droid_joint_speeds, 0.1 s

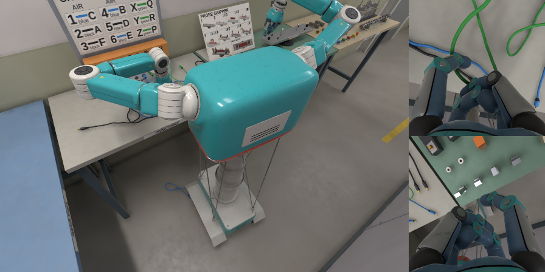R joints 62 95 -36 113 -74 94 19, 401 -404 1118, 19 7 -98, -92 -33 -20, 0, tips 0 18 95, 15 0 123, 0 -16 67, -15 0 123. L joints 72 64 -69 129 -103 81 66, 389 209 942, 19 -5 -98, 95 -24 19, 0, tips 0 -18 95, 20 0 123, 0 16 67, -20 0 123. Torso joints 444. Base. Camera -424 404 1597, 55 -29 -78, -45 -89 1

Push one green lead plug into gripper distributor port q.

[0.00, 0.01, 0.00, 0.00, 0.00, 0.00, 0.00, 1.00, 0.000, 0.000, 0.000, 0.000, 0.000, 0.000, 0.000, 0.000, 0.000, 0.000, 0.000, 0.000, 0.02, 0.05, 0.08, 0.04, 0.05, 0.08, 0.38, 1.00, 0.000, 0.000, 0.000, 0.000, 0.000, 0.000, 0.000, 0.000, 0.000, 0.000, 0.000, 0.000, 0.000, 0.000, 0.000, 0.00]
